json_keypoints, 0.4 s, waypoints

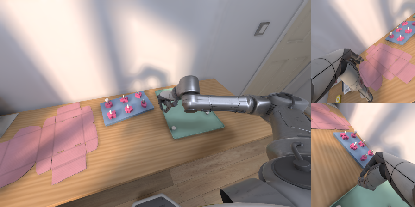R 551 -181 111, 0 0 -100, 86 51 0, 3, tips 16 35 134, 17 62 136, 7 47 72, -11 45 63. L 380 500 325, 0 0 -100, -100 0 0, 104, tips 9 10 133, 25 -112 135, 7 -113 135, -11 -113 131. Base. Head -15 44. Camera 132 -20 596, 69 -18 -70, -26 -97 0
{"right": {"points": [551.4, -180.9, 231.2, 541.3, -186.5, 111.2, 561.2, -174.6, 111.2], "thumb": [16.0, 35.0, 134.4], "index": [17.1, 61.6, 136.2], "middle": [7.1, 47.4, 72.1], "ring": [-10.6, 44.9, 63.3]}, "left": {"points": [380.5, 499.7, 445.2, 318.4, 499.7, 325.4, 442.1, 499.7, 325.1], "thumb": [8.8, 9.9, 133.1], "index": [24.9, -112.4, 134.9], "middle": [6.5, -112.6, 135.3], "ring": [-11.4, -113.3, 131.3]}, "base": [0.0, 0.0, 0.000], "head": [-0.259, 0.774]}

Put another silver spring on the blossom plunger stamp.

{"right": {"points": [634.6, -55.6, 243.1, 625.9, -60.5, 123.1, 643.4, -50.0, 123.2], "thumb": [16.0, 42.4, 132.4], "index": [18.1, 54.0, 133.9], "middle": [7.0, 47.2, 72.2], "ring": [-10.5, 44.9, 63.2]}, "left": {"points": [380.6, 500.5, 444.8, 318.6, 500.4, 324.9, 442.3, 500.4, 324.8]}, "base": [-0.1, 0.1, 0.000]}
